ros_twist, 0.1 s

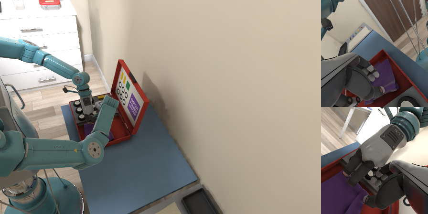R 449 62 95, 0 0 -100, 10 99 0, 37, tips 15 21 124, 21 73 125, 4 73 125. L 388 86 85, 0 0 -100, 9 100 0, 26, tips 15 -26 124, 21 -68 126, 4 -68 125. Base. Camera 180 -635 986, 49 49 -72, 81 -57 16

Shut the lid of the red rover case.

right_twist: {linear: {x: -0.040, y: -0.183, z: 0.103}, angular: {x: 0.00, y: 0.03, z: -0.14}}
right_gripper: {position: 0.066}
right_thumb: {thumb_x: 0.000, thumb_y: -0.034, thumb_z: 0.001}
right_index: {index_x: 0.000, index_y: 0.039, index_z: 0.000}
right_middle: {middle_x: 0.003, middle_y: 0.040, middle_z: 0.000}
left_twist: {linear: {x: 0.000, y: 0.000, z: 0.000}, angular: {x: 0.00, y: 0.00, z: 0.00}}
left_gripper: {position: 0.027}
left_thumb: {thumb_x: 0.000, thumb_y: 0.000, thumb_z: 0.000}
left_index: {index_x: 0.000, index_y: 0.000, index_z: 0.000}
left_middle: {middle_x: 0.000, middle_y: 0.000, middle_z: 0.000}
cmd_vel: {linear: {x: 0.000, y: 0.000}, angular: {z: 0.00}}
